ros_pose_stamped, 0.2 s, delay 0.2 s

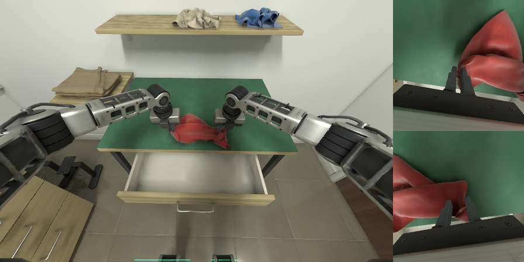R 540 -121 847, 14 6 -99, -1 -100 -6, 30. L 544 116 850, 14 -5 -99, -1 -100 5, 10. Base. Head 0 50. Camera 117 0 1349, 64 0 -77, 0 -100 0
right_pose: {position: {x: 0.5399, y: -0.1210, z: 0.8468}, orientation: {x: -0.997, y: 0.008, z: -0.069, w: 0.029}}
right_gripper: {position: 0.0297}
left_pose: {position: {x: 0.5440, y: 0.1163, z: 0.8504}, orientation: {x: 0.997, y: -0.003, z: 0.071, w: 0.027}}
left_gripper: {position: 0.0100}
base: {forward: 0.0000, left: 0.0000, turn_left: 0.000}
head: {pan: 0.002, tilt: 0.872}

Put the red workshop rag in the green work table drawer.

right_pose: {position: {x: 0.5423, y: -0.1241, z: 0.8740}, orientation: {x: -0.997, y: 0.008, z: -0.069, w: 0.028}}
right_gripper: {position: 0.0337}
left_pose: {position: {x: 0.5439, y: 0.1164, z: 0.8505}, orientation: {x: 0.997, y: -0.003, z: 0.071, w: 0.027}}
left_gripper: {position: 0.0056}
base: {forward: 0.0001, left: 0.0000, turn_left: 0.000}
